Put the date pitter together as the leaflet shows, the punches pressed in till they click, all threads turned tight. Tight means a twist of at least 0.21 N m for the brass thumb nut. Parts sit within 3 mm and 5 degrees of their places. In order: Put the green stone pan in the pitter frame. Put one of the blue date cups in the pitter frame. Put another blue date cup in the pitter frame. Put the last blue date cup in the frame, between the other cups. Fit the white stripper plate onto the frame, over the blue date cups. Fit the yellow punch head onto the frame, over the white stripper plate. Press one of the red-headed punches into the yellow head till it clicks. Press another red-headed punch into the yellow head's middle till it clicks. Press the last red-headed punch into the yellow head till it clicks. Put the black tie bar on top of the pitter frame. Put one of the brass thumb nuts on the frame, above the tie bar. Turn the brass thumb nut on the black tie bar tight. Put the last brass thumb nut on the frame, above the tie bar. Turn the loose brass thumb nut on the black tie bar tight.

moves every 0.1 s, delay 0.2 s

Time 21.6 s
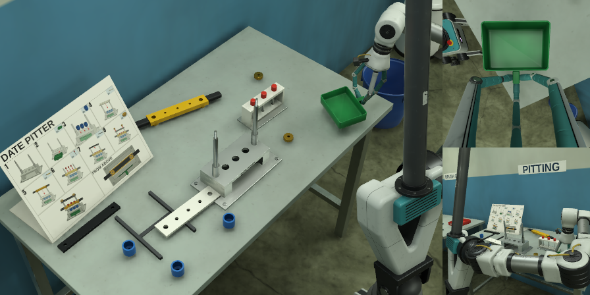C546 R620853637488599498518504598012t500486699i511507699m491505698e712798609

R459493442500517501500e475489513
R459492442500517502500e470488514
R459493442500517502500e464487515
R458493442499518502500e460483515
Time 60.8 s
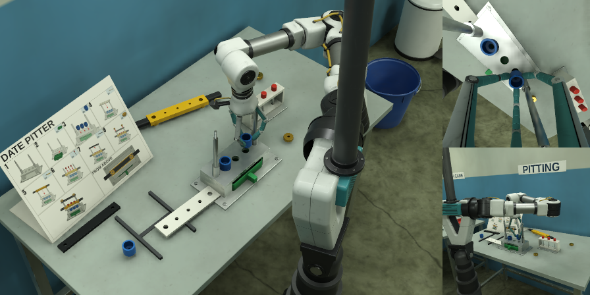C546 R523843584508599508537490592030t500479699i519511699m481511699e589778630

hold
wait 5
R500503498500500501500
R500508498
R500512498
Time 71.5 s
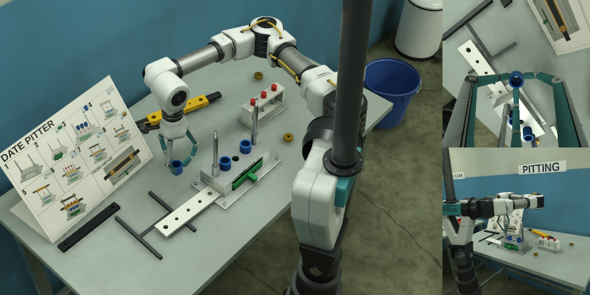C546 R473844562499600500526501597031t500479699i519511699m480511699e537776620

R533490559500498499500
R534490556
R541490543501498500500
R548491526
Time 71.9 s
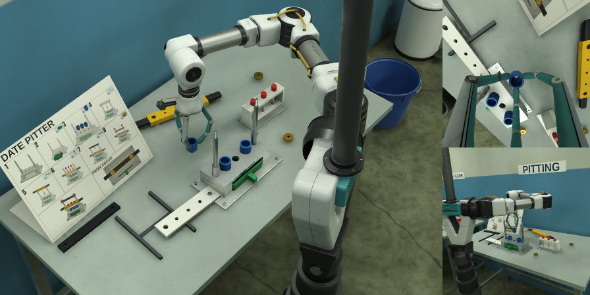C546 R484841582500600499525501597031t500479699i519511699m480511699e557773628

R553493499501498500500
R553496476
R551499461i490495497m510496497
R547503457500499499500
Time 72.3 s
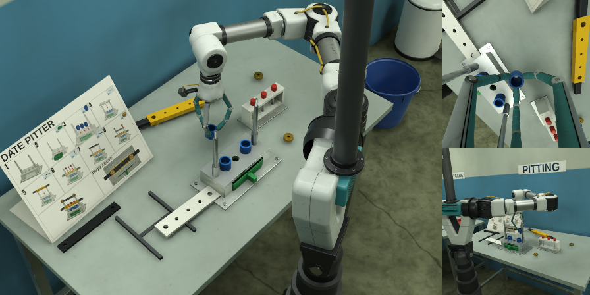C546 R499839590499600500523500597031t500479699i519511699m480511699e576772631

R537510464
R526515474
R514513486
hold
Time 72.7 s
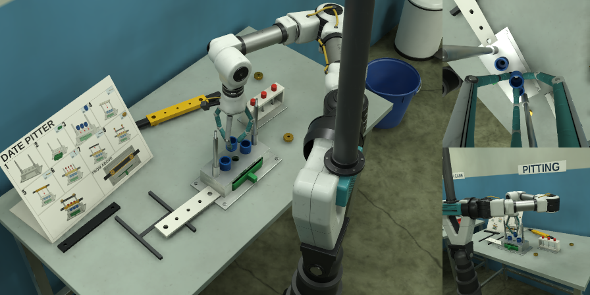C546 R513841578499600500521500598031t500479698i518512699m481512699e584772631

R502502497
hold
hold
hold
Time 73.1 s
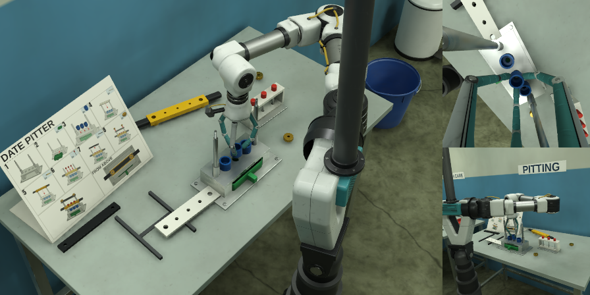C546 R516844576500600500522500598031t500479698i518512699m481512699e585773631

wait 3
R499503498501500500500e503497501
R498508498502500501500
R498512498
R499513498
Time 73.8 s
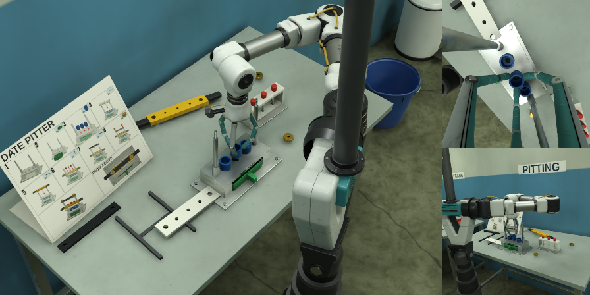C546 R516844576500600500522500598031t500479698i518512699m481512699e585773631

R501509498
hold
hold
hold
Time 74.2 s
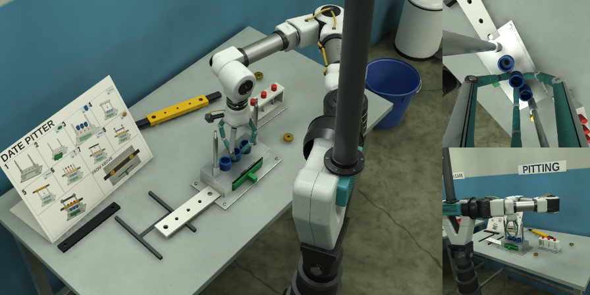C546 R515848575499600501521499598031t500479698i518512699m481512699e584773631

R500499499t500504499i493496498m508497498
Rt500501500i498499500m503499500
Rt500499500i501500500m499500500
Rt500499500i501501500m499501500
Rt500498500i501501500m498501500
Ri501501500
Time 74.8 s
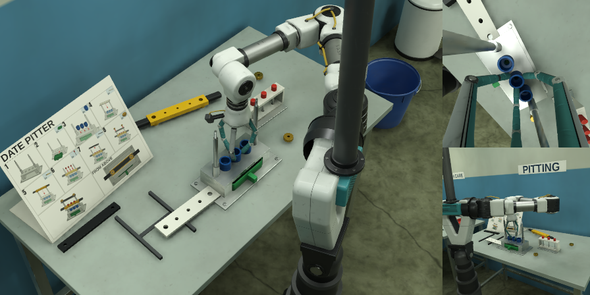C546 R515849576499600501522499598033t500478699i520512699m480512699e584774631

hold
Rt500498500i502500500
Ri502500500m499500500
Rt500498500
hold
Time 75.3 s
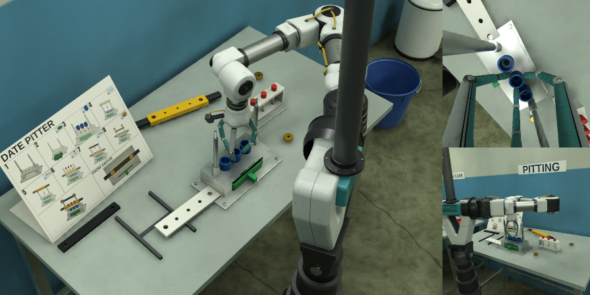C546 R515849576499600501522499598038t500475699i522513699m478513699e584774631

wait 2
R500489499500499500500t500493500i506503500m494503500
R498477501500497500500t500488500i511506500m489506500
R491463507500494500500t500484500i514508500m486508500
R483455515500491500500t500483500i515509500m485509500
R472457526500487500500t500487500i511507500m489507500
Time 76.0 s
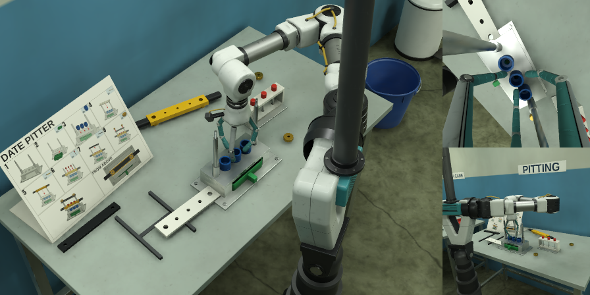C546 R515846576499600501520499598052t500467699i528516699m472516699e584773631

R463464532500483500500i507504500m493504500
R453474531500481500500
R448480521500479500500e464493498
R451486498500478500500
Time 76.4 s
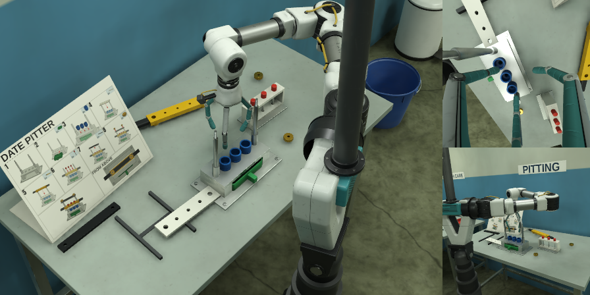C546 R507833583499600501508499600087t500449699i543525699m457525699e581770631

R459490474500478500500
R470494453500479501500
R477496440500481501500
R482498434500482501500
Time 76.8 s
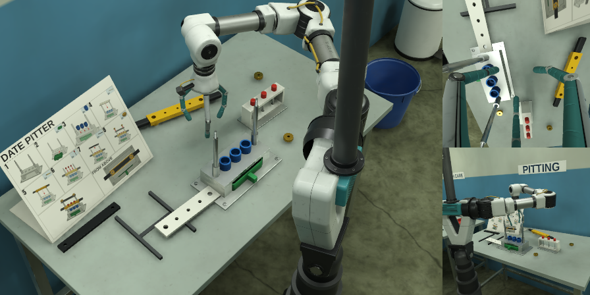C546 R491828585499600500483500599089t500449699i544526699m456525699e567768630

R484499432500483501500
R485501432500483501500e447500480
R486505433500483501500e448500477
R487514436499482501500e452505476
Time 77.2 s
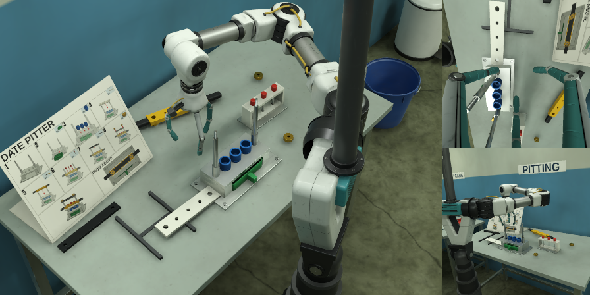C546 R484827566499600500463500593089t500449699i544526699m456525699e549768625

R489526442499482500500e458511477
R491540454499483500500
R493552466499486500500
R496560479499489501500
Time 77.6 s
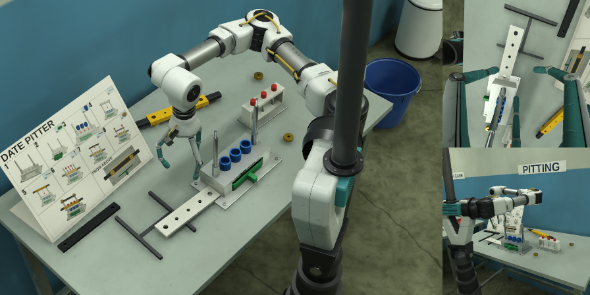C546 R480831545498600499445500584089t500449699i544526699m456525699e531769617

R499561489500491501500
R500553495500492501500
R501542498500494501500
R501526499
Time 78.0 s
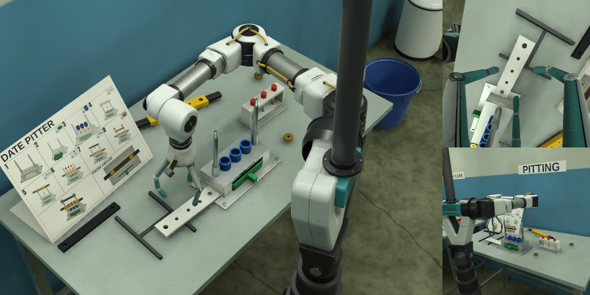C546 R478849536499600498434500575089t500449699i544526699m456525699e525778612

R501513499
R501503499500499500500
hold
hold
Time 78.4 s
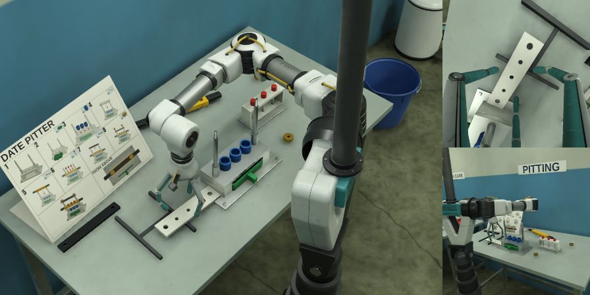C546 R478861536498600498430500571089t500449699i544526699m456525699e526784612

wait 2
R500503498
R500507499
R500510499
R500510499500500501500
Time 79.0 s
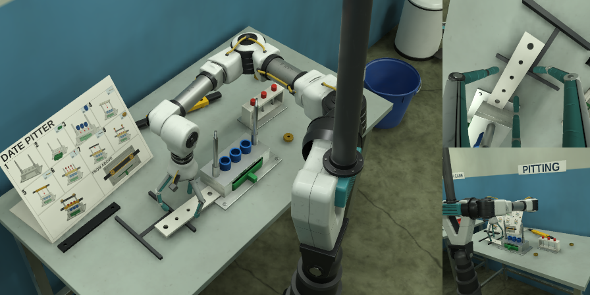C546 R478861536498600498429500571089t500449699i544526699m456525699e526784612

R500509499
R501508499
R501505499500500500500
hold
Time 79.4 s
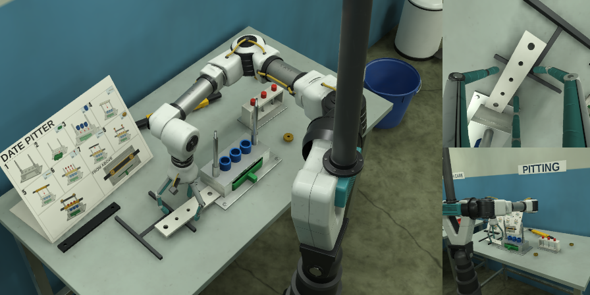C546 R477865536498600498429500571089t500449699i544526699m456525699e526786612

hold
hold
Rt500503500i498498500m503499500
Rt500509500i493496500m508496500
Rt500512500i490494500m510494500
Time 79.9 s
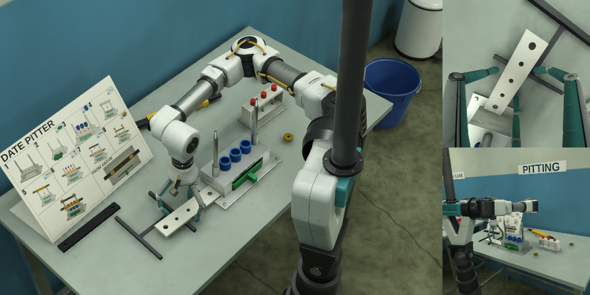C546 R478866536498600498429500571089t500449699i544525699m456525699e526786612

Rt500511500i490494500m509494500
Rt500504500i494497500
Rt500507499i491494498m509494498
Rt500511498i489492497m513492497
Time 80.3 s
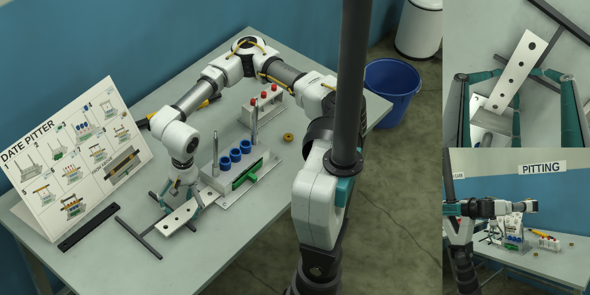C546 R478866536498600498429500571069t500459699i535521700m465521699e526786612

Rm511492498
Rt500515498i490490498m509491499
Rt500514498i492490499m507490499
Rt500513498m506490498
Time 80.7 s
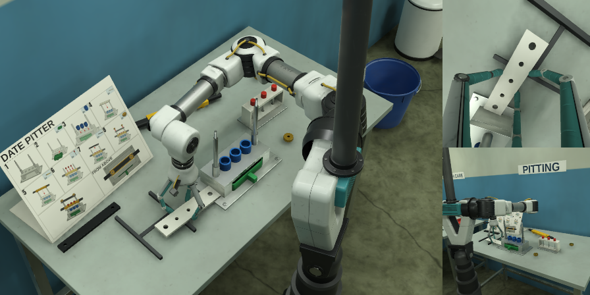C546 R478866536498600498429500571062t500460699i531520698m471520698e526786612

hold
Ri493489498m506489498
R500494499
R500484499i494488498m505489498
R500469499
R501453499
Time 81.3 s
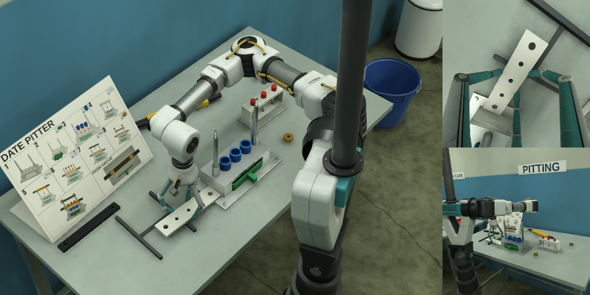C546 R478865536498600498429500571062t500459699i530519699m470519699e526786612

R501441499i495489498m504490498
R501435498
R500432498e498465501
R500432498e498464500
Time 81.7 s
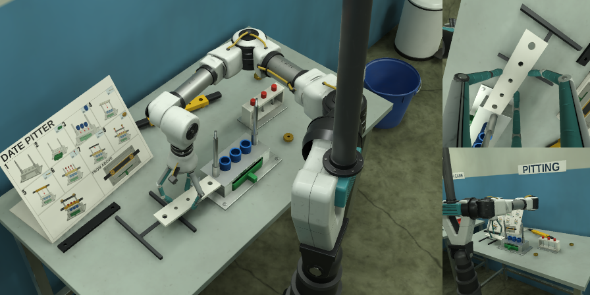C546 R478851536497600498429500571062t500459699i531519699m470518699e526780613

R500431499i496489498m503489499
R501432499
R503432501
R507433505
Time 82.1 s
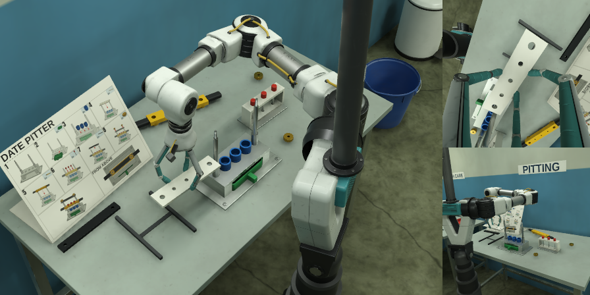C546 R477829536497600498429500571062t500458699i531518699m470518699e524769612

R513437513e518465508
R522444523e531463514
R530456533501499499500e542472521
R539471542501498498500e556480527
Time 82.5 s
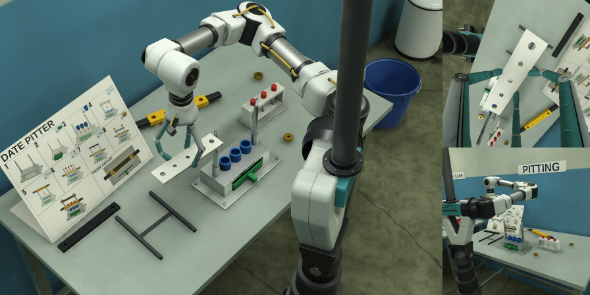C546 R480808539498600498429500571062t500458699i531518699m470518699e526758612

R544484549501497498500t500512498i485494497m508499498e565490530
R546494551t500508500i483496498m508503499e569498528
R546501551501498498500t500507500i488496499m504504500
R544503549502498499500t500493502i510506503m490507503
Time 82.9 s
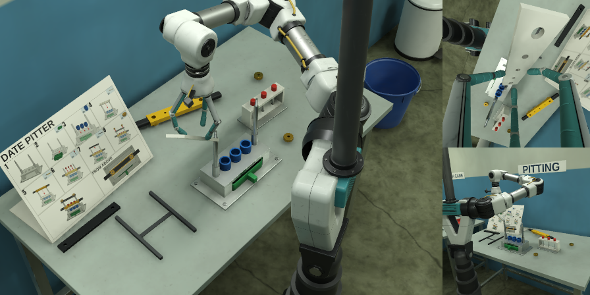C546 R491798552498600498428500569044t500469697i526513697m477510697e541749620

R541504544502498498500
R529504529
R515502514501499499500m497502500
hold
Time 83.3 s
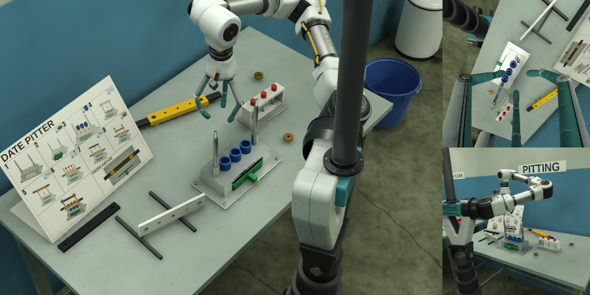C546 R506799569499600499426500568057t500465699i530518700m470517700e563753628

hold
hold
hold
hold
